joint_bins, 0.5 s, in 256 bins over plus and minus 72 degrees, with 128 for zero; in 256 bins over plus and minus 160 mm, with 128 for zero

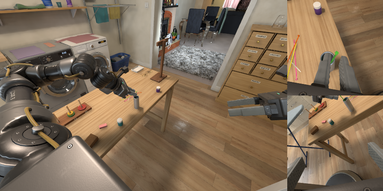R joints 91 30 -70 96 -57 35 -83, 508 -13 279, -23 83 -52, 91 0 -40, 110. L joints 61 85 -54 131 -55 -17 -81, 492 412 144, 67 -22 -71, -45 -88 -15, 16. Torso joints 648. Camera 118 52 554, 61 47 -64, 61 -79 0

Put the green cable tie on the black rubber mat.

128 128 128 128 128 128 128 255 125 126 126 125 132 125 124 36 128
